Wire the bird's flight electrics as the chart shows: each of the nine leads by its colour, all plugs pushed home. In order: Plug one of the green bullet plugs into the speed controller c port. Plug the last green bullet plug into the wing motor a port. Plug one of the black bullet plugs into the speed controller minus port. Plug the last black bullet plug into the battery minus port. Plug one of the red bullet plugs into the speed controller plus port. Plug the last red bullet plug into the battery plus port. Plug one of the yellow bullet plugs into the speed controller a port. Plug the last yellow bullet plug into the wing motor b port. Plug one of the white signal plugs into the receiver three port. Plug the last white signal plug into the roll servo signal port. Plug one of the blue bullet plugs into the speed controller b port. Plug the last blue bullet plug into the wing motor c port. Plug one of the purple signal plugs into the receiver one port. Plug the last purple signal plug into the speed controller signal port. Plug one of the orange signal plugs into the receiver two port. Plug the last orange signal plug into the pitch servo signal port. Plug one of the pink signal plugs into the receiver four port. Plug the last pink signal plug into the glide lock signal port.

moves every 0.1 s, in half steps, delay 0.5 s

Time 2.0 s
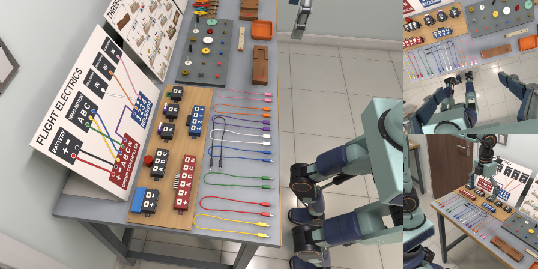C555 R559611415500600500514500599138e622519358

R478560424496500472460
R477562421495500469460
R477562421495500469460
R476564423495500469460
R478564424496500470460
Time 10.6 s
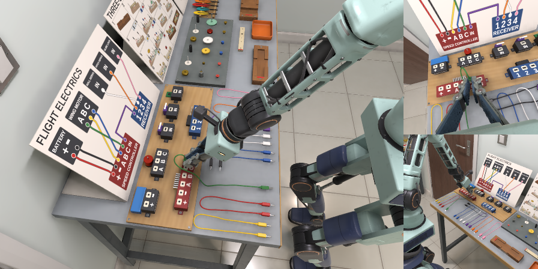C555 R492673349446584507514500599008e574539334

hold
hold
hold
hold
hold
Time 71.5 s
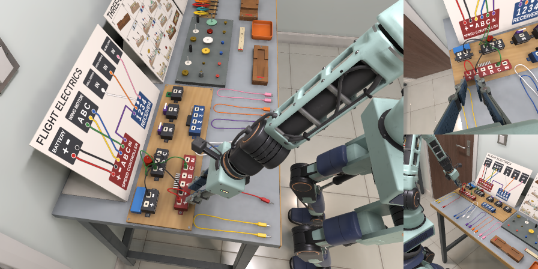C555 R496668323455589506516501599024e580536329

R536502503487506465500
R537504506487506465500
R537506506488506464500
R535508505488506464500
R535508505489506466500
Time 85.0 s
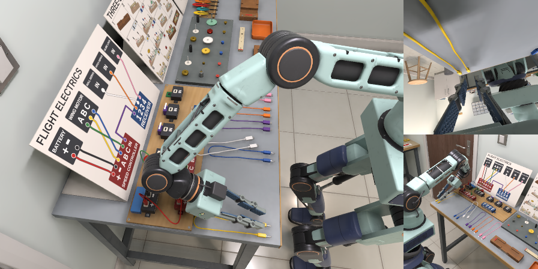C555 R534680311583553483520500598024e539591355

R506520496500492500500
R504516500
R503514499
R501510498
R500506500
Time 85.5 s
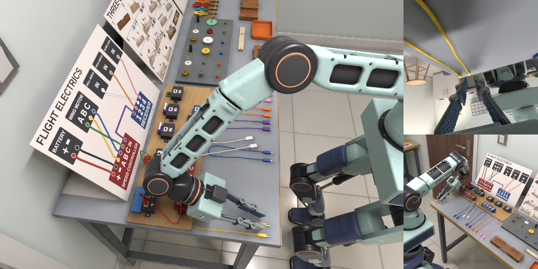C555 R534683310583553485518500598017e539593354

hold
hold
R500500500500500500492
R500500500500500500492
R500500500500500500492
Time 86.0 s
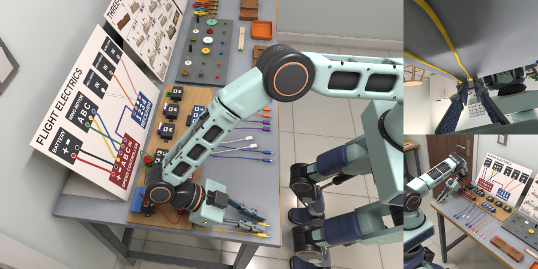C555 R535687310584553487516500599016e538596352

R500500500500500500490
hold
hold
hold
hold
hold
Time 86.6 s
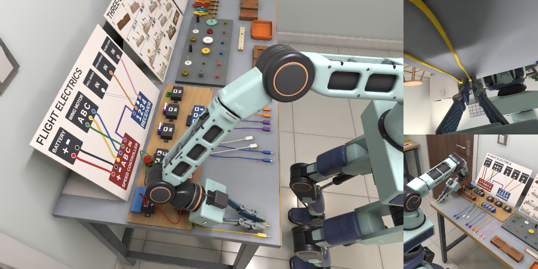C555 R535687310584553487516500599008e538596352

hold
R495476502502500510500
R488452508504500520500
R479442512504500530500
R473448516505498533500
R467456518506498534500
R465462519506500534500
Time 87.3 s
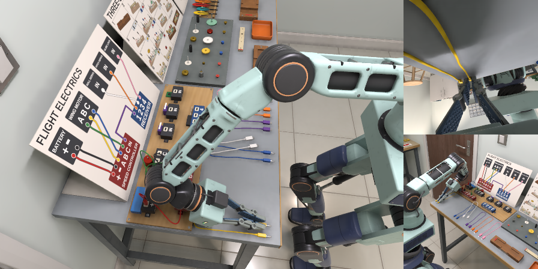C555 R535687310584553487516500599008e538596352

R464464521506500536500e539426516
R463468523506500536500e542430515
R463472523506500536500
R464476521506500536500
R463478523506498536500
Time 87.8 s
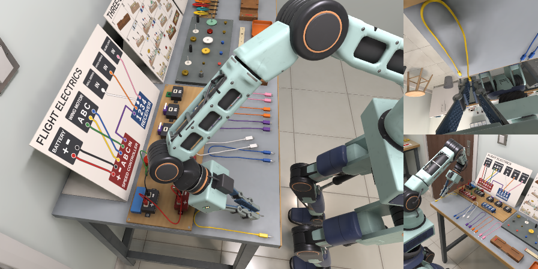C555 R529674313567574490515500599008e546572355

R463482523506498536500
R464486521506500536500
R464486521506500536500
R463490523506500536500
R463494523506500536500
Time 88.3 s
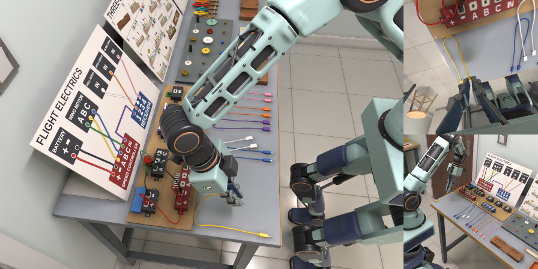C555 R519666319538592494515500599008e557553357

R464496521506500536500
R464498521507500536500
R463502523507500536500
R464506521506500536500
R466512522506500536500
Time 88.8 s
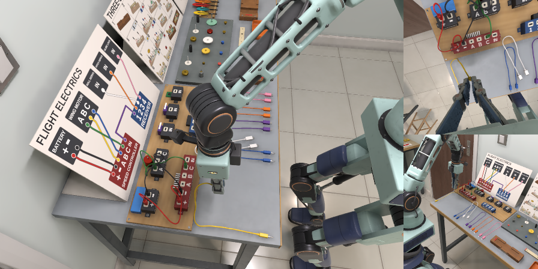C555 R509662325506600499514500599008e569540356

R467518520506500534500
R476520513505500527500
R485518509504500520500e505508427
R490524507502500514500e502518410
R490522507503500512500
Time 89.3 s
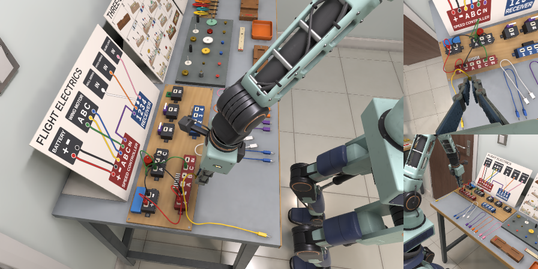C555 R499662331472596504514500599008e577534351

R484516506503500512500
R486520507e497540417
R489524506e491534447
R495514502502500501500e494518475
Re499504493
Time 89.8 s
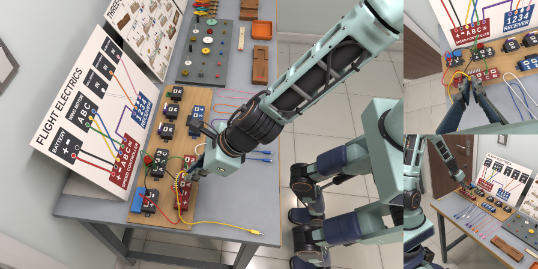C555 R493668335452587506514500599008e579536333

hold
hold
hold
hold
R501502498
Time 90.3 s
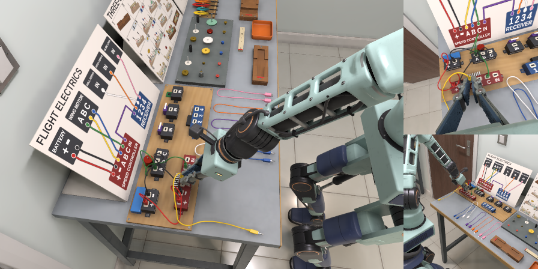C555 R490673336447584508514500599008e578544314

hold
hold
hold
hold
hold
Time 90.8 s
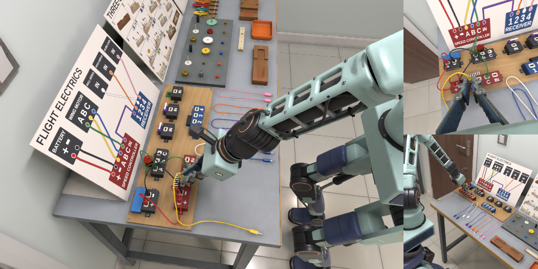C555 R491673336447584508514500599008e578544314

hold
hold
hold
hold
hold
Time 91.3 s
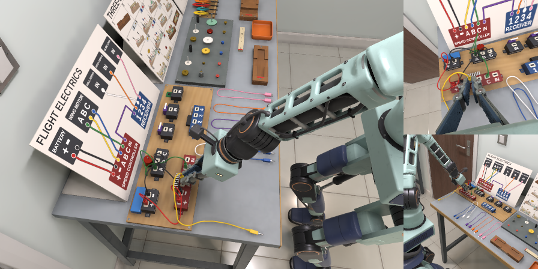C555 R491673336447584508514500599008e578544314

R501502498
R499504497
R499506497
R501508498
R500510500
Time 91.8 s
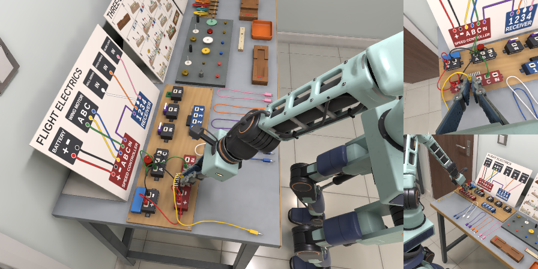C555 R491673336447584508514500599008e578544314

R499510502
R500510500
R502512501
R500516500
R500518500
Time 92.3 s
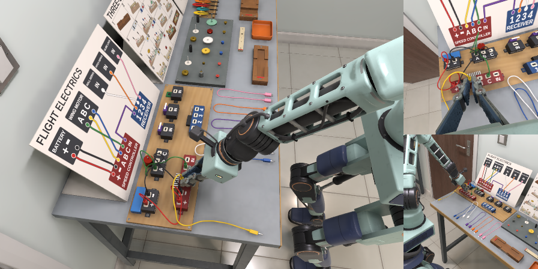C555 R491674335447584508514500599008e578545312

R502516501
R500520500
R500524500
R500524500
R503518499
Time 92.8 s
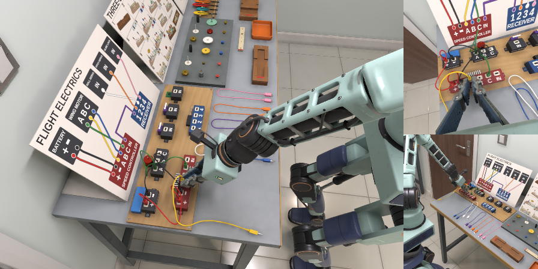C555 R490677335446584508514500599008e577548309

hold
hold
hold
hold
hold
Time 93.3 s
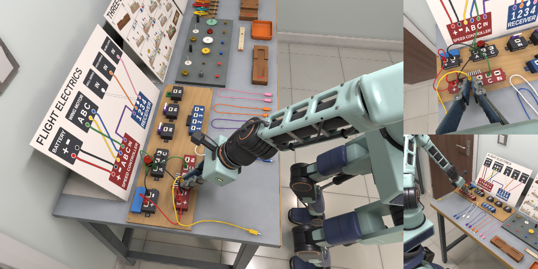C555 R490678335445583508514500599008e576551306

hold
hold
hold
hold
hold
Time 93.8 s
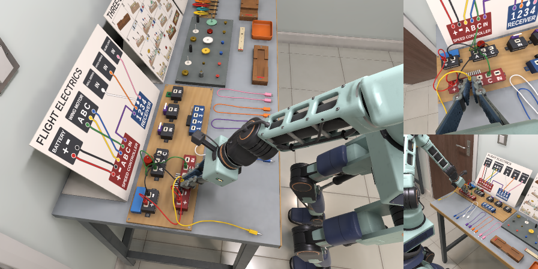C555 R490678335445583508514500599008e576551306

hold
hold
hold
hold
hold
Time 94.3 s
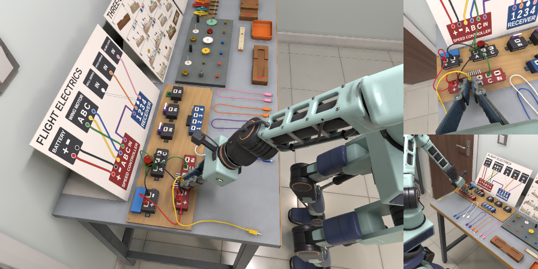C555 R490678335445583508514500599008e576551306

hold
hold
R503510499
R503504499
R503500499
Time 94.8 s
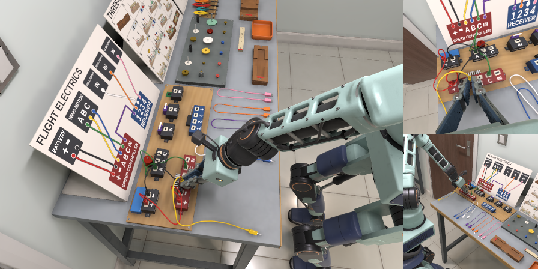C555 R490678335445583508514500599008e576551306

R503496499
hold
hold
hold
hold
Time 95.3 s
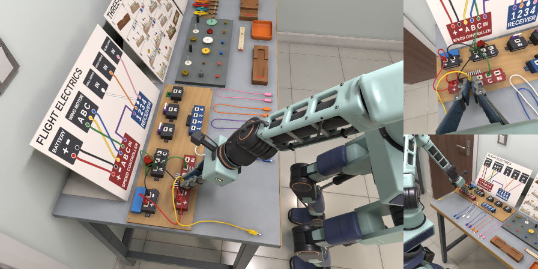C555 R490678335446584508514500599008e576550307

hold
hold
hold
hold
hold
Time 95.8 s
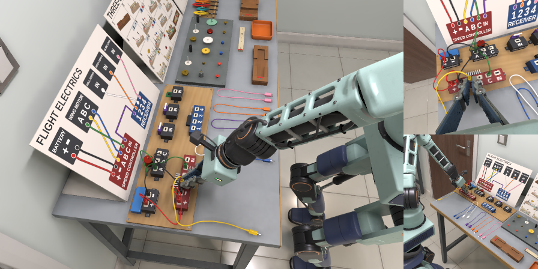C555 R490678335447584508514499599008e576549309

hold
hold
hold
hold
hold
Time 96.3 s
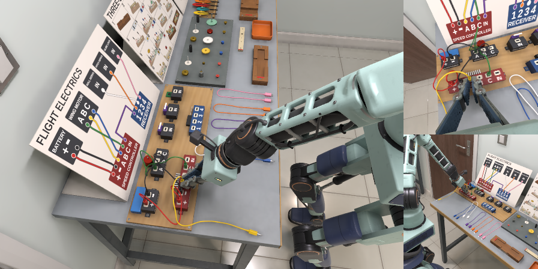C555 R490678335447584508514499599008e576549309

hold
hold
hold
hold
hold
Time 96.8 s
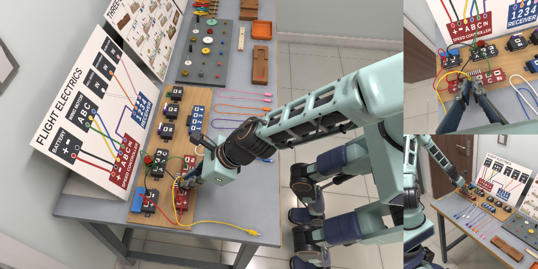C555 R490678335447584508514499599008e576549309

hold
hold
hold
hold
hold
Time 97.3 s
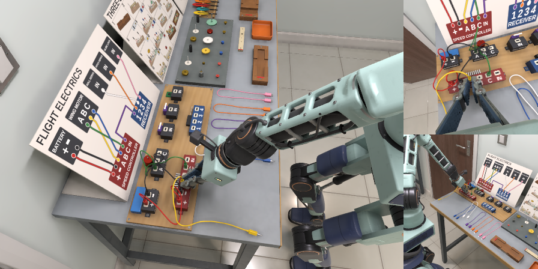C555 R490678335447584508514499599008e576549309

R503496499500500500510
R503496499500500500505
hold
hold
hold
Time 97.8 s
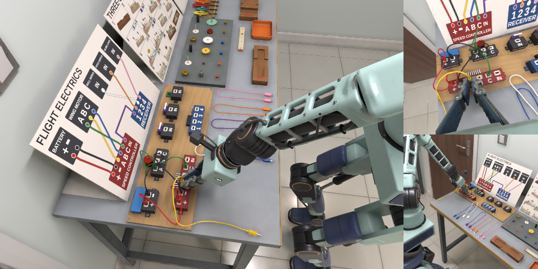C555 R490678335447584508514499599008e576549309

R500502500
R500500500
R502492501
R504480500
R507470499
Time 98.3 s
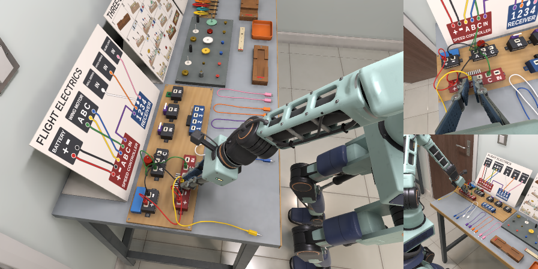C555 R491678335447584508514499599013e576549309

R513470495499500497511
R518472491497502492500
R518472489496502489500
R515480491497500488500
R514486489496500485500
